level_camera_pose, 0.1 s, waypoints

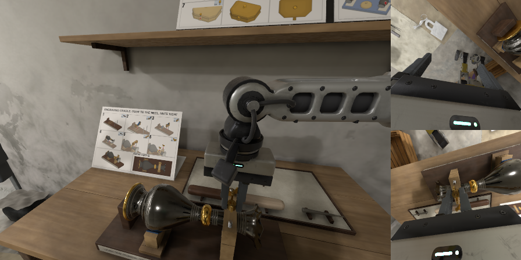R 73 257 234, 0 100 0, -97 0 24, 17. L -358 155 185, 0 100 0, 98 0 19, 110. Base. Camera 463, 0 39 92, 100 0 0
R518564308500600500403500524017 L410539296500600500598500519110 B500500500

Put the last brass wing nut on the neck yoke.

R518567306500600500403500524000
